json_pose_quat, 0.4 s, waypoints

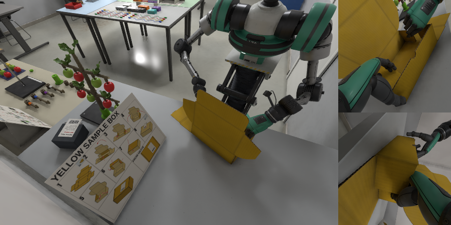R 528 -56 830, 87 0 -50, 4 100 7, 0, tips 14 45 123, 16 56 126, 7 45 63, -10 43 56, -22 42 51. L 481 162 841, 9 -8 -99, -74 66 -12, 78, tips 15 0 125, 24 -91 125, 7 -94 125, -10 -41 66, -21 -39 59. Base. Camera 1005 168 1497, -49 -44 -75, -61 79 -6
{"right": {"position": [0.528, -0.056, 0.830], "rotation": [0.502, 0.038, 0.864, 0.021], "gripper": 0.000, "thumb": [0.014, 0.045, 0.123], "index": [0.016, 0.056, 0.126], "middle": [0.007, 0.045, 0.063], "ring": [-0.010, 0.043, 0.056], "little": [-0.022, 0.042, 0.051]}, "left": {"position": [0.481, 0.162, 0.841], "rotation": [0.024, -0.406, 0.912, -0.055], "gripper": 0.078, "thumb": [0.015, 0.000, 0.125], "index": [0.024, -0.091, 0.125], "middle": [0.007, -0.094, 0.125], "ring": [-0.010, -0.041, 0.066], "little": [-0.021, -0.039, 0.059]}, "base": [0.000, 0.000, 0.000]}

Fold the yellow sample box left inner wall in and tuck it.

{"right": {"position": [0.528, -0.058, 0.820], "rotation": [0.513, 0.034, 0.857, 0.014], "thumb": [0.021, 0.081, 0.100], "index": [0.025, 0.015, 0.099], "little": [-0.021, 0.041, 0.052]}, "left": {"position": [0.475, 0.182, 0.840], "rotation": [0.012, -0.267, 0.961, -0.071], "gripper": 0.069, "thumb": [0.015, -0.005, 0.125], "index": [0.024, -0.088, 0.125], "middle": [0.006, -0.090, 0.125], "ring": [-0.010, -0.041, 0.065]}}
